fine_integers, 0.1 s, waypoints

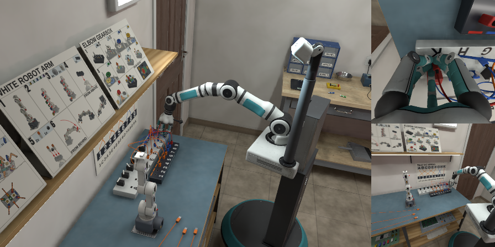R 783 166 64, 12 19 -97, 52 83 22, 15, tips 0 -13 144, 11 -3 143, 13 10 146, -13 10 146, -11 -4 143. Base. Camera -298 1647 1289, 44 -72 -53, -84 -55 5
78317,16625,6395,8453,29390,3298,1527,0,-1323,14444,1070,-348,14313,1314,1038,14583,-1336,1039,14561,-1067,-376,14329,0,0,0

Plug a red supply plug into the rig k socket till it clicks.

78334,16598,6285,8444,29373,3376,30,0,-1332,14438,990,-281,14316,620,791,14309,-564,769,14253,-979,-298,14233,-20,10,-2
